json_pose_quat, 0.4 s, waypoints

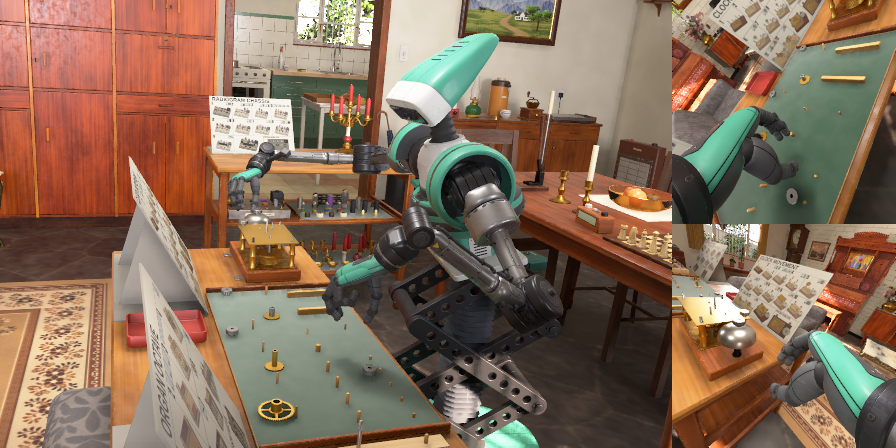R 580 -294 97, -5 52 -85, 72 61 32, 37, tips 15 21 124, 24 73 126, 6 73 125, -10 41 66, -21 40 59. L 382 456 93, 0 -1 -100, -91 42 -1, 41, tips 15 -19 124, 23 -75 126, 7 -75 125, -10 -40 66, -21 -40 59. Base. Camera 603 1579 595, -15 -95 -27, -99 13 8
{"right": {"position": [0.580, -0.294, 0.097], "rotation": [0.129, -0.374, -0.887, -0.237], "gripper": 0.037, "thumb": [0.015, 0.021, 0.124], "index": [0.024, 0.073, 0.126], "middle": [0.006, 0.073, 0.125], "ring": [-0.010, 0.041, 0.066], "little": [-0.021, 0.040, 0.059]}, "left": {"position": [0.382, 0.456, 0.093], "rotation": [0.002, 0.537, -0.843, 0.006], "gripper": 0.041, "thumb": [0.015, -0.019, 0.124], "index": [0.023, -0.075, 0.126], "middle": [0.007, -0.075, 0.125], "ring": [-0.010, -0.040, 0.066], "little": [-0.021, -0.040, 0.059]}, "base": [0.000, 0.000, 0.000]}

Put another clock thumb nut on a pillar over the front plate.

{"right": {"middle": [0.006, 0.072, 0.125], "little": [-0.022, 0.040, 0.059]}, "left": {"position": [0.353, 0.528, 0.062], "rotation": [0.005, 0.547, -0.837, 0.000], "index": [0.023, -0.075, 0.125]}}
